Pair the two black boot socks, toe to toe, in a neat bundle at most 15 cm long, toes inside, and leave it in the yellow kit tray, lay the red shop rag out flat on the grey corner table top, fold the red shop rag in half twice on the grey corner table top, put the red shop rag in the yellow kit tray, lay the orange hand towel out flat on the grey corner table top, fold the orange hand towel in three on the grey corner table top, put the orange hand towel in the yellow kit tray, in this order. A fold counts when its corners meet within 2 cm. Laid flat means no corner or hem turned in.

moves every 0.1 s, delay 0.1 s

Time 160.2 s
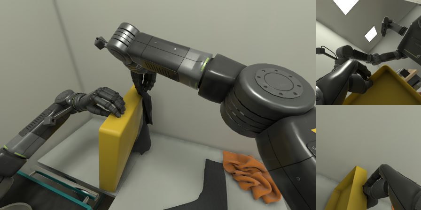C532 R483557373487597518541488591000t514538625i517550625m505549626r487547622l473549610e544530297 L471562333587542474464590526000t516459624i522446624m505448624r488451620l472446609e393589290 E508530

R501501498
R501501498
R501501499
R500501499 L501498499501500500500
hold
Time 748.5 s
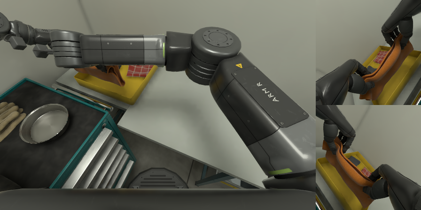C557 R453589350501598521506479598003t516537625i518556626m504554626r487547622l472549610e532549312 L417589366515598515432521429004t518465626i523445627m504448626r487453622l473451609e374542268 E500555

hold
hold
hold
R501499499 L501499499500500500500
hold
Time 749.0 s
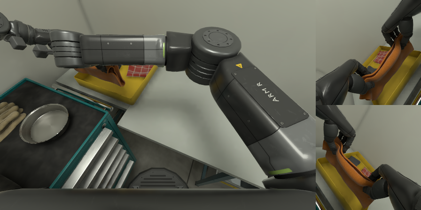C557 R453589350501598521506479598003t516537625i518556626m504554626r487547622l472549610e532549312 L417589366515598515432521429004t518465626i523445627m504448626r487453622l473451609e374542268 E500555

R502504500 L502503500
R503510501 L503510501500500501500
R505519503499500500500 L504520504
R506526505 L505527505499499502500
R505532505498500500500 L504531505499499502500
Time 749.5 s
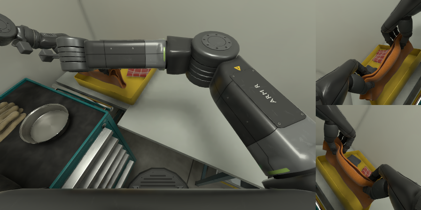C557 R454594351501598520506480598003t516537625i518556626m504554626r487547622l472549610e532551312 L418594367514598515432521430004t518465626i523445627m504448626r487453622l473451609e374543270 E500555

R504534504 L503533503
R503533502499500500500 L502533502499500501500
R503532501499500500500e500525497 L502532501499500501500e505508509
R504529504498500501500e501525497 L503528504499500502500
R506525508498500501500 L505524508499500502500
